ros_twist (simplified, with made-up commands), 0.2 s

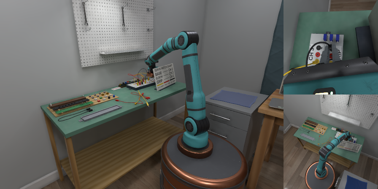R 736 -319 837, 15 -58 -80, -97 -25 0, 10. Base. Camera -418 1000 1252, 68 -65 -34, -70 -72 -2

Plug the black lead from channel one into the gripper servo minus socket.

twist: {linear: {x: 0.001, y: -0.002, z: -0.016}, angular: {x: 0.00, y: 0.00, z: 0.00}}
gripper: {position: 0.007}
cmd_vel: {linear: {x: 0.000, y: 0.000}, angular: {z: 0.00}}
